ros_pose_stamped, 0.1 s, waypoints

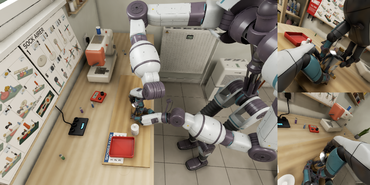R 570 -96 104, 0 2 -100, 32 -95 -2, 66, tips 21 15 153, 30 101 155, 6 102 154. L 565 -86 41, 39 -80 -46, -90 -44 -1, 32, tips 23 -23 153, 21 -95 154, 8 -56 79. Camera 701 465 850, -17 -66 -74, -97 23 1
right_pose: {position: {x: 0.5695, y: -0.0957, z: 0.1036}, orientation: {x: -0.987, y: -0.161, z: -0.002, w: 0.009}}
right_gripper: {position: 0.0663}
right_thumb: {thumb_x: 0.0215, thumb_y: 0.0148, thumb_z: 0.1530}
right_index: {index_x: 0.0298, index_y: 0.1013, index_z: 0.1546}
right_middle: {middle_x: 0.0057, middle_y: 0.1017, middle_z: 0.1544}
left_pose: {position: {x: 0.5647, y: -0.0862, z: 0.0409}, orientation: {x: 0.725, y: -0.455, z: 0.440, w: 0.273}}
left_gripper: {position: 0.0323}
left_thumb: {thumb_x: 0.0226, thumb_y: -0.0225, thumb_z: 0.1534}
left_index: {index_x: 0.0214, index_y: -0.0946, index_z: 0.1543}
left_middle: {middle_x: 0.0084, middle_y: -0.0558, middle_z: 0.0788}

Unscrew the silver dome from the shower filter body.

right_pose: {position: {x: 0.5695, y: -0.0968, z: 0.1046}, orientation: {x: -0.997, y: 0.083, z: 0.000, w: 0.000}}
right_gripper: {position: 0.0660}
right_thumb: {thumb_x: 0.0215, thumb_y: 0.0149, thumb_z: 0.1530}
right_index: {index_x: 0.0298, index_y: 0.1016, index_z: 0.1545}
right_middle: {middle_x: 0.0060, middle_y: 0.1019, middle_z: 0.1543}
left_pose: {position: {x: 0.5641, y: -0.0856, z: 0.0413}, orientation: {x: 0.726, y: -0.453, z: 0.440, w: 0.273}}
left_gripper: {position: 0.0168}
left_thumb: {thumb_x: 0.0256, thumb_y: -0.0572, thumb_z: 0.1441}
left_index: {index_x: 0.0263, index_y: -0.0629, index_z: 0.1464}
left_middle: {middle_x: 0.0084, middle_y: -0.0550, middle_z: 0.0794}
